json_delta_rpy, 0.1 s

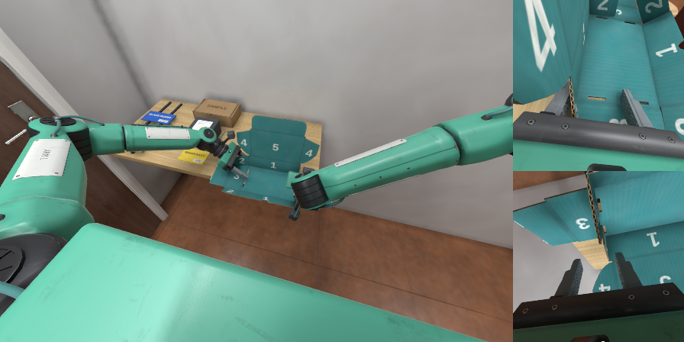R 523 -44 93, 71 -1 -71, 2 100 0, 50. L 574 176 17, -2 -81 -58, -100 3 0, 69. Base. Head 15 51. Camera 127 21 588, 61 16 -78, 26 -97 0

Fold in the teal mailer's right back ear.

{"left": {"grip": 0.62}}
